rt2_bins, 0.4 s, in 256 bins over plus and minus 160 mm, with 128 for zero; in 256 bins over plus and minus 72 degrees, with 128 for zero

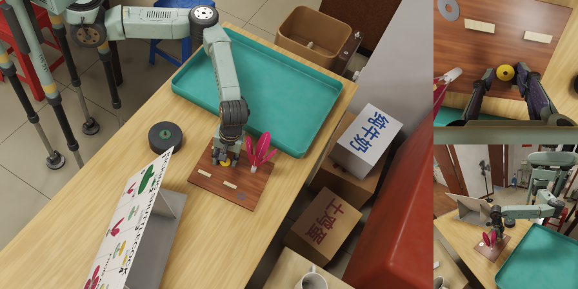R 788 -48 27, 1 0 -100, -96 -28 -1, 46. Base. Camera 1041 -661 1115, -23 50 -84, 84 53 8

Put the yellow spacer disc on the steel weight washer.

0 128 128 128 128 128 128 188 128 128 128
